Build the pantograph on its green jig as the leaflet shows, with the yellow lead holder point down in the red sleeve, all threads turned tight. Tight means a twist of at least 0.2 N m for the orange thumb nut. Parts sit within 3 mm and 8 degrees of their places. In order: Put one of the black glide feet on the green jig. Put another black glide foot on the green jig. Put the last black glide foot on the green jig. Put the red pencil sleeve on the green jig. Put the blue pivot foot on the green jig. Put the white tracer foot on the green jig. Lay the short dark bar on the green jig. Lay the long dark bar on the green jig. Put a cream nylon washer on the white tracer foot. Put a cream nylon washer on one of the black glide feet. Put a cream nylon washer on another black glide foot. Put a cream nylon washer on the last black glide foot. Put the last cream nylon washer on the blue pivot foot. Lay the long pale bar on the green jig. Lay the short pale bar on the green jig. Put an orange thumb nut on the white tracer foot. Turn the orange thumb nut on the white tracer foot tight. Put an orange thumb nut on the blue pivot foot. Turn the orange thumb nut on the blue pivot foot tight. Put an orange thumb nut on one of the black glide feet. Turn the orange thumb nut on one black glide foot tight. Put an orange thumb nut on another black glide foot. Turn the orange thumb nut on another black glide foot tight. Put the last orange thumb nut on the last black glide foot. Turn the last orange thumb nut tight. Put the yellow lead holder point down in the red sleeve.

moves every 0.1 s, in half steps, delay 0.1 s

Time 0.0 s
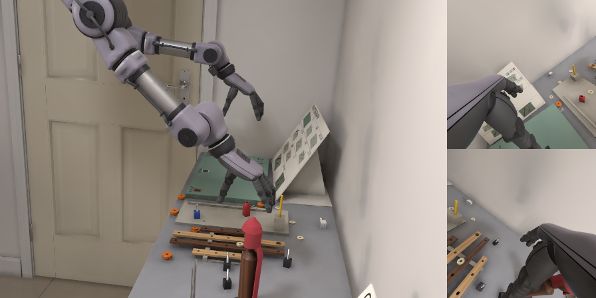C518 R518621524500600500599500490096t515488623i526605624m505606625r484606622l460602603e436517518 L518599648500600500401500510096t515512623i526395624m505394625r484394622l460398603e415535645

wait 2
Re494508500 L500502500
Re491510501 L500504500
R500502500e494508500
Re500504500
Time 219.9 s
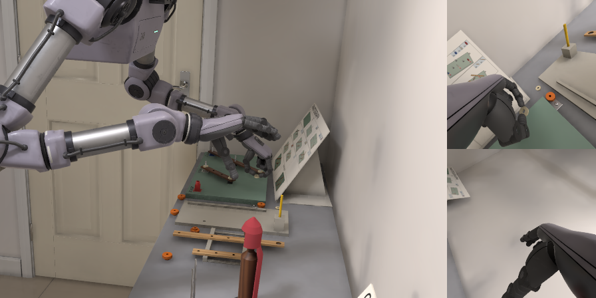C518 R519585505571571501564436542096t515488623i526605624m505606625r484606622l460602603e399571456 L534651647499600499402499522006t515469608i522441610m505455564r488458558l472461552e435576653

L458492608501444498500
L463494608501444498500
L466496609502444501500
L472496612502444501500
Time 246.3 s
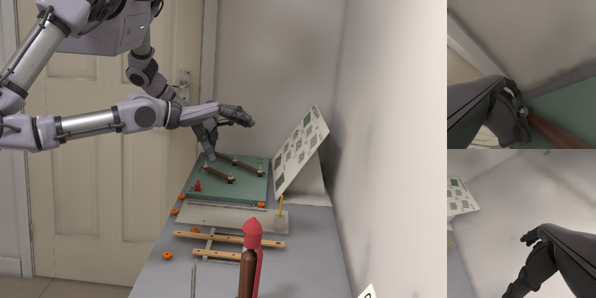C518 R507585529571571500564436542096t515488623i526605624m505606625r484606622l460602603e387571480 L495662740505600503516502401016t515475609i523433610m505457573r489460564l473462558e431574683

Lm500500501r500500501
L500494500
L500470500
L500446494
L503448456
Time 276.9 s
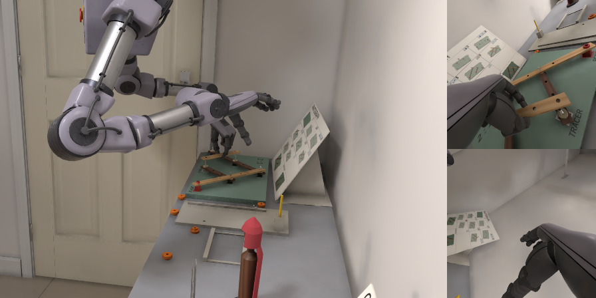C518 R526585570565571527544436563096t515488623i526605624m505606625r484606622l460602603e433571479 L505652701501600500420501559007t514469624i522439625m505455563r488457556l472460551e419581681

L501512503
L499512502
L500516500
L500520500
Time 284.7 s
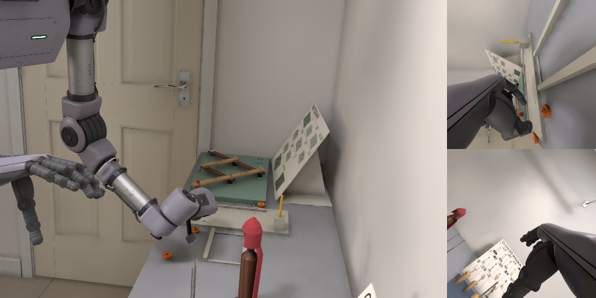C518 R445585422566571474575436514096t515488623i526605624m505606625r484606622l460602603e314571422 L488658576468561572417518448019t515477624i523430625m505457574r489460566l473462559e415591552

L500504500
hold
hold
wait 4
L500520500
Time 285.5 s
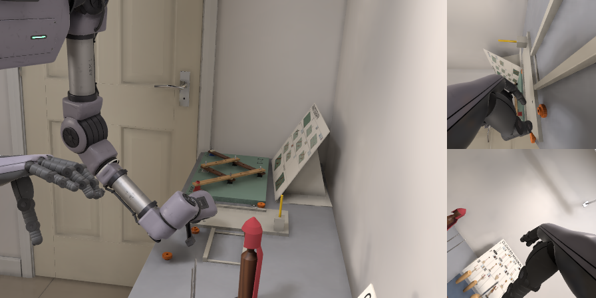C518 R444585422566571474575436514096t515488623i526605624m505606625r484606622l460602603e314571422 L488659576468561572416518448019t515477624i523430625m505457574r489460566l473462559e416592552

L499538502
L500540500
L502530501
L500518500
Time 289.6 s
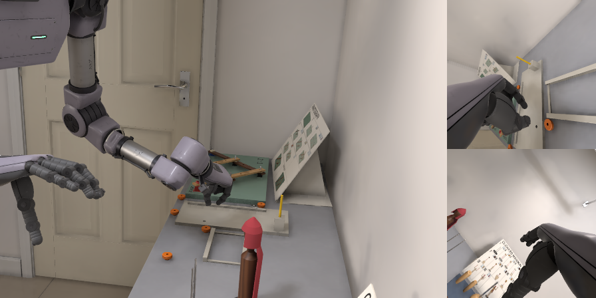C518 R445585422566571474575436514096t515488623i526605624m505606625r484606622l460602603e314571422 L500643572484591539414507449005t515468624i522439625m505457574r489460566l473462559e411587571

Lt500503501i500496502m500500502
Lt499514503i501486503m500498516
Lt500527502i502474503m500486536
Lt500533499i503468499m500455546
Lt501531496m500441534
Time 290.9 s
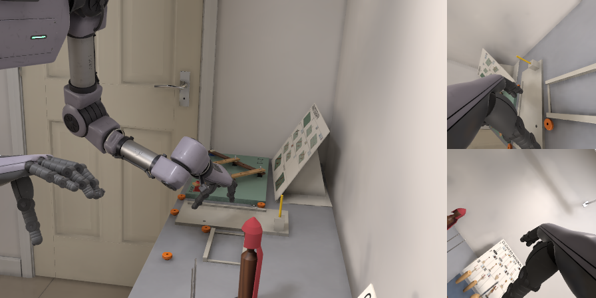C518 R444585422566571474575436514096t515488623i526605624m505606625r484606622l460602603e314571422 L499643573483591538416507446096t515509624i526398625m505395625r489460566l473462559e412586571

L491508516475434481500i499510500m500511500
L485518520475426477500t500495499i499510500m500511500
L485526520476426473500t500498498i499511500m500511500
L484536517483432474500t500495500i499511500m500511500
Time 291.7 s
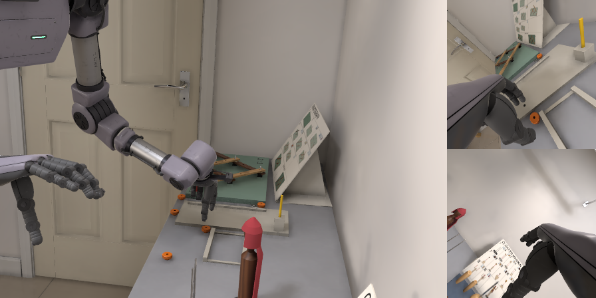C518 R444585422566571474575436514096t515488623i526605624m505606625r484606622l460602603e314571422 L495655577499600500487500401052t515489624i523424625m505422625r489460566l473462559e416585574

L500514500t500490500i500503500m500505500
Lt500499500i500503500m500501500
Lt500501500i500501500m500500501
Lt500499500i500501500m500501500
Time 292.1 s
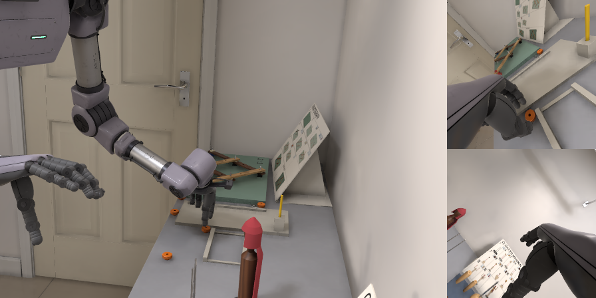C518 R444585422566571474575436514096t515488623i526605624m505606625r484606622l460602603e314571422 L496659577500600500490500401035t515479625i523430625m505429625r489460566l473462559e417586572

Lt500496500i500501500
Lt500499500i500501500m500501500
Lt500499500i500499500
Lt500499500i500499500m500501500
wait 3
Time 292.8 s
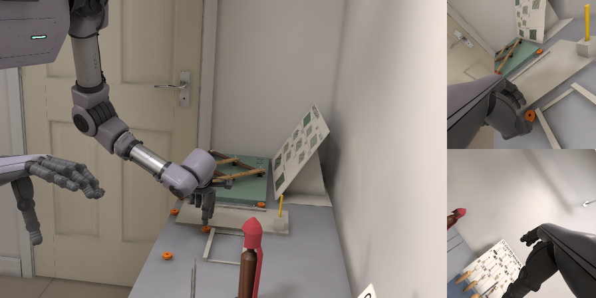C518 R444585422566571474575436514096t515488623i526605624m505606625r484606622l460602603e314571422 L496659577500600500489500401032t515477625i523430625m505430625r489460566l473462559e417586572

L500498500500518500500
L500494500500538500500
L499494502500558500500
L499494502500572500500
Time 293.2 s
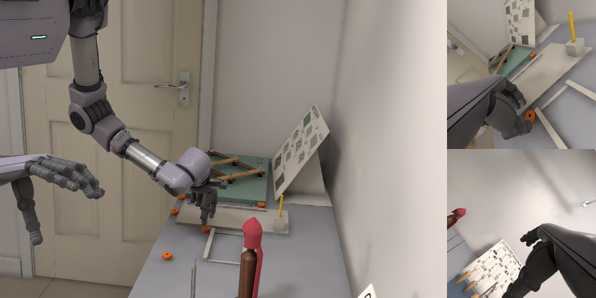C518 R444585422566571474575436514096t515488623i526605624m505606625r484606622l460602603e314571422 L496658577500600500471500404032t515476625i523430625m505430625r489460566l473462559e414585574

L499496502500580500500
L499496502500588500500
L501496503498588499500
L501496503498588499500
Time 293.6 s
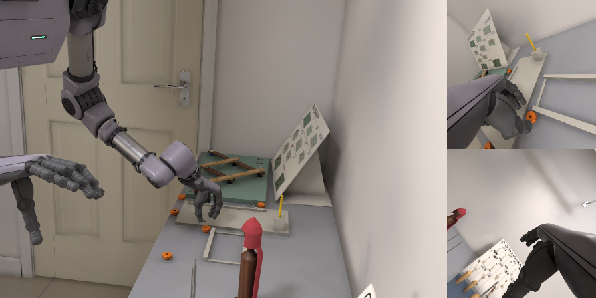C518 R444585422566571474575436514096t515488623i526605624m505606625r484606622l460602603e314571422 L495658578499600501423500437032t515476625i523430625m505430625r489460566l473462559e406579585

L501496503498590499500
L499498502498590499500
L500498500498588499500
L502498501497582501500
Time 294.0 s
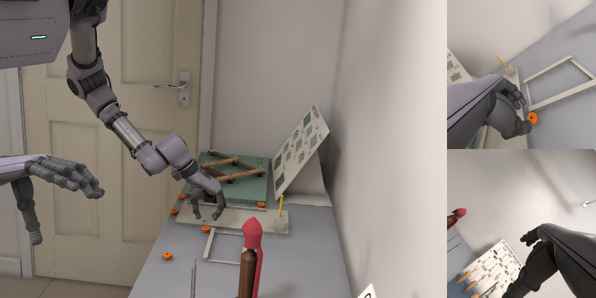C518 R444585422566571474575436514096t515488623i526605624m505606625r484606622l460602603e314571422 L495657578499600501400499496032t515476625i523430625m505430625r489460566l473462559e405568599

L502496501497572501500
L501496503498564499500
L501498503500558500500
L501500503500556500500
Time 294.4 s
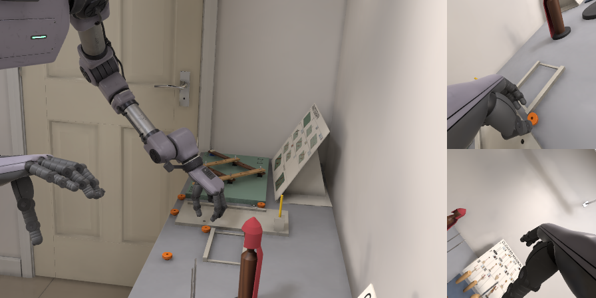C518 R444585422566571474575436514096t515488623i526605624m505606625r484606622l460602603e314571422 L495657578500600501411500546032t515476625i523430625m505430625r489460566l473462559e412559608

L502498501499554502500
L500498500499552502500
L500498500501558503500
L500498500499566502500
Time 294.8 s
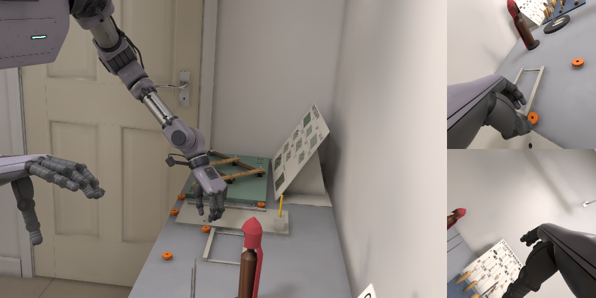C518 R444585422566571474575436514096t515488623i526605624m505606625r484606622l460602603e314571422 L495657579500600501436500576032t515476625i523430625m505430625r489460566l473462559e424552614

L503496499499572502500
L503496499499580502500
L501498498498584504500
L500498500498590504500
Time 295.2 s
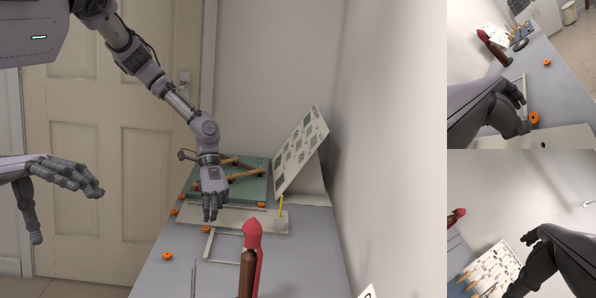C518 R444585422566571474575436514096t515488623i526605624m505606625r484606622l460602603e314571422 L496656578501600501483499599032t515476625i523430625m505430625r489460566l473462559e435551612

L499498502501590503500
L499500502501590503500
L499500502501590503500
L500500500503584503500
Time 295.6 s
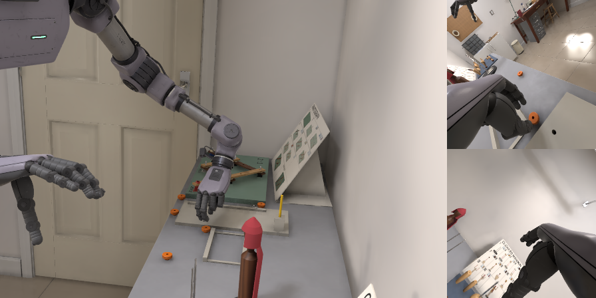C518 R444585422565571474575436514096t515488623i526605624m505606625r484606622l460602603e314571422 L496656578501600499546500589032t515476625i523430625m505430625r489460566l473462559e442562603

L499500502503578503500
L499500502503566503500
L499502502504556502500
L499512502504538502500
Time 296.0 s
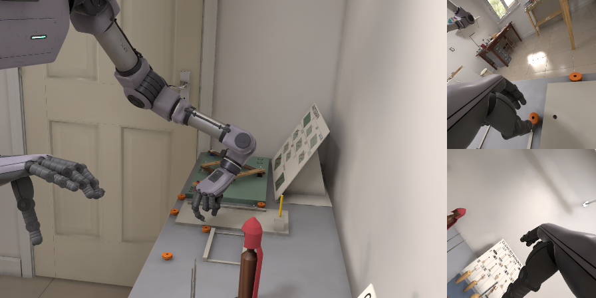C518 R444585422566571474575436514096t515488623i526605624m505606625r484606622l460602603e314571422 L496656579500600499585500553032t515476625i523430625m505430625r489460566l473462559e448570591

L499520502504520502500
L500516500502508501500
hold
hold
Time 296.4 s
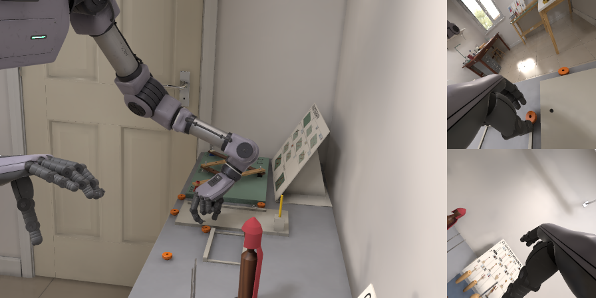C518 R444585422566571474575436514096t515488623i526605624m505606625r484606622l460602603e314571422 L496659579500600500591500541032t515476625i523430625m505430625r489460566l473462559e449574585

hold
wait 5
L499518502
L498536504
L500540500
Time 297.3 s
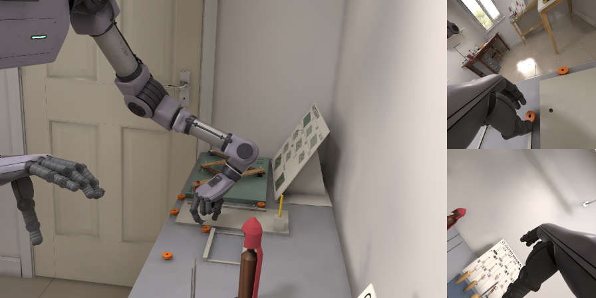C518 R444585422566571474575436514096t515488623i526605624m505606625r484606622l460602603e314571422 L496661579500600500591500541032t515476625i523430625m505430625r489460566l473462559e450575583

L500530500
L500516500
L500506500502502501500
L500500500
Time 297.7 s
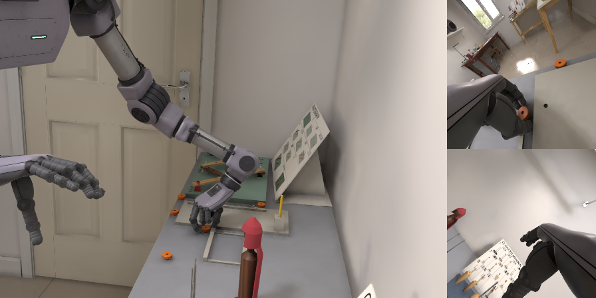C518 R445585422566571474575436514096t515488623i526605624m505606625r484606622l460602603e314571422 L496667579500600500591500541032t515476625i523430625m505430625r489460566l473462559e453577577

L500500500500500500500
L499500502
hold
Lt500498500i500502500m500502500
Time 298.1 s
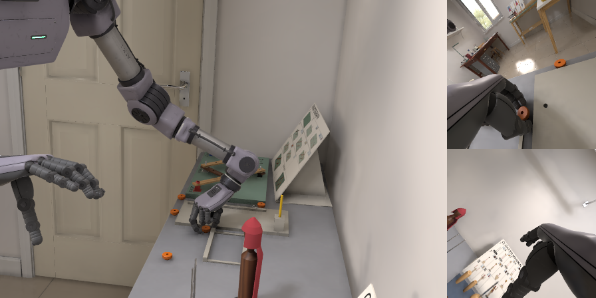C518 R444585422566571474575436514096t515488623i526605624m505606625r484606622l460602603e314571422 L495667579500600500591500541032t515476625i523430625m505430625r489460566l473462559e453577577

Lt500495500i500505500m500505500
Lt500495500m500505500
Lt500495500i500505500m500505500
Lt500498500i500501500m500501500
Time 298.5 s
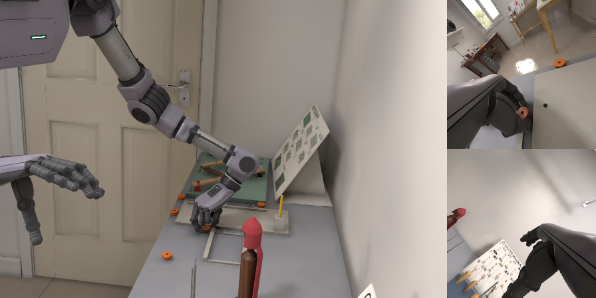C518 R444585422566571474575436514096t515488623i526605624m505606625r484606622l460602603e314571422 L496667579500600500591500541023t515472625i522434625m505435625r489460566l473462559e453577577

Lt500494498i500502499m500502499r500500499l500500499
Lt501490497i500504499m500504498r500500497l500500497
Lt501489497i500505499m500505498
Li500506499m500506498r500500497
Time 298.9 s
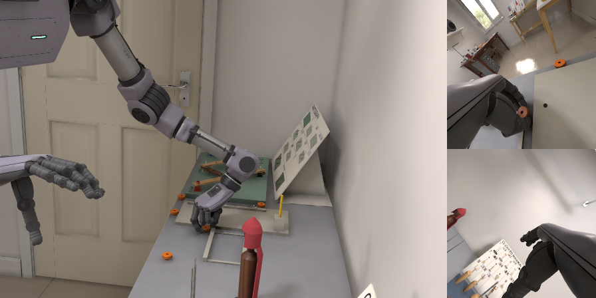C518 R444585422566571474575436514096t515488623i526605624m505606625r484606622l460602603e314571422 L496667579500600500591500541020t515470624i522435625m505435625r489460564l473462558e453577577

Lr500500497l500500498
Lm500507498l500500498
Lm500506498r500500497l500500498
Lr500499497l500500498
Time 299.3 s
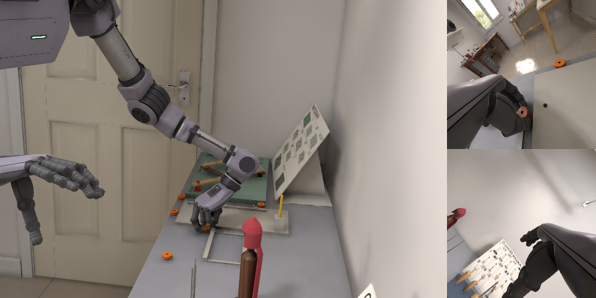C518 R444585422566571474575436514096t515488623i526605624m505606625r484606622l460602603e314571422 L496667579500600500591500541019t515470624i522436625m505436625r489460561l473462555e453577577

L500496500
L501472498r500499498l500499498
L502446494500494500500
L505426476500472500500r500499498l500499498
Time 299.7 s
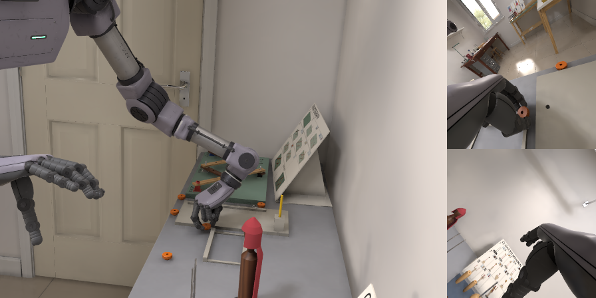C518 R444585422566571474575436514096t515488623i526605624m505606625r484606622l460602603e314571422 L496663579500600500591500541019t515470624i522436625m505436625r488459558l473462553e452577579

L510420450500446500500
L512430427497426501500
L515446415497414501500r500499499l500499499
L515460409497410501500
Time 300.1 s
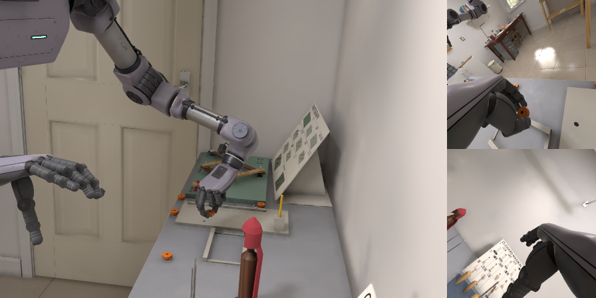C518 R445585422566571474575436514096t515488623i526605624m505606625r484606622l460602603e314571422 L498648568500600501567499574019t515470624i522436625m505436625r488458556l473461551e446568594

L515472411496410500500
L514480413496410500500
L516486414496410500500
L515492420496420498500
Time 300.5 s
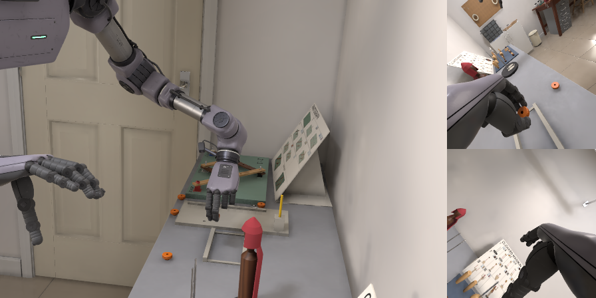C518 R445585422566571474575436514096t515488623i526605624m505606625r484606622l460602603e314571422 L501643549499600501509500600019t515470624i522436625m505436625r488457555l472460551e440563602

L513496430497430497500
L511502446497446497500
L508508460497458497500
L505506478499476497500
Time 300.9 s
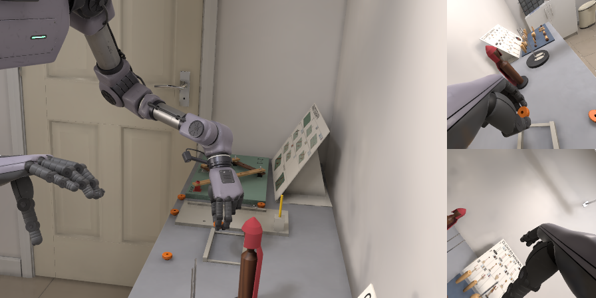C518 R444585422565571474575436514096t515488623i526605624m505606625r484606622l460602603e314571422 L504642536499600498464501593019t515470624i522436625m505436625r488457555l472460551e429571597

hold
L502500501
hold
hold
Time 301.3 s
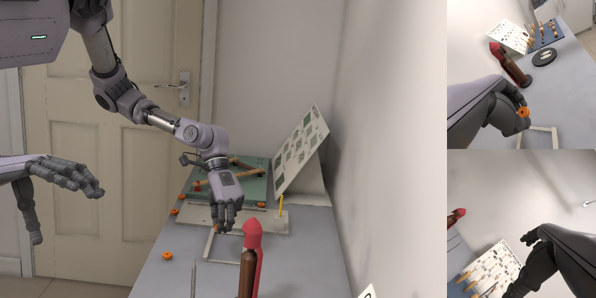C518 R445585422566571474575436514096t515488623i526605624m505606625r484606622l460602603e314571422 L504643534500600498458502591019t515470624i522436625m505436625r488457555l472460551e426574593

hold
B501502503
B503508510
B507518521
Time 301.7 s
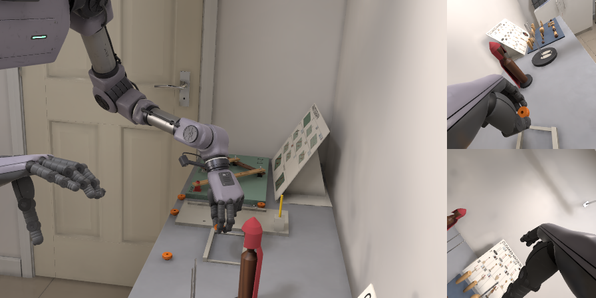C518 R445585422566571474575436515096t515488623i526605624m505606625r484606622l460602603e315571422 L504643535500600498457502590019t515470624i522436625m505436625r488457555l472460551e426574593

B511528533
L505498504 B514537544
B517545553
B519551561
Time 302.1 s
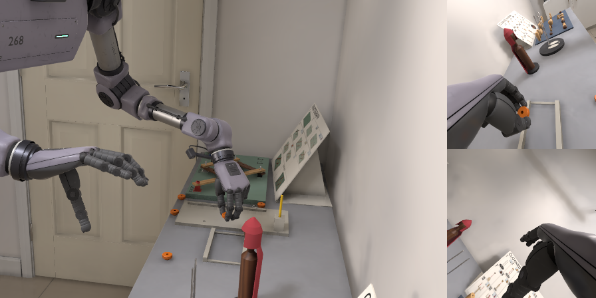C518 R463585438568571481573436523096t515488623i526605624m505606625r484606622l460602603e330571424 L510643556501600498448502586019t515470624i522436625m505436625r488457555l472460551e426574604

B521557569
B521562574
B522565577
B522565577
